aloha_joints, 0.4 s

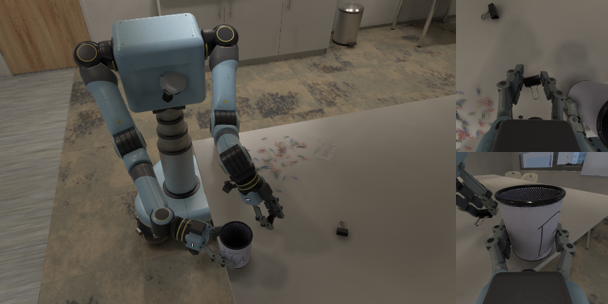R joints 61 -14 34 77 -43 -90, 779 100 798, 57 82 -10, 82 -57 1, 78. L joints 66 -13 60 -34 -100 41, 721 217 812, 29 40 -87, 69 -72 -10, 33. Torso joints 253. Camera 1261 -36 1614, -72 17 -67, 25 97 -2
[1.156, -0.221, 1.040, -0.592, -1.748, 0.715, 0.32, 1.060, -0.250, 0.599, 1.337, -0.755, -1.564, 0.75, 0.253]

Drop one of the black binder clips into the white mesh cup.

[1.127, -0.213, 1.174, -0.484, -1.729, 0.401, 0.25, 1.060, -0.250, 0.600, 1.336, -0.755, -1.564, 0.67, 0.253]
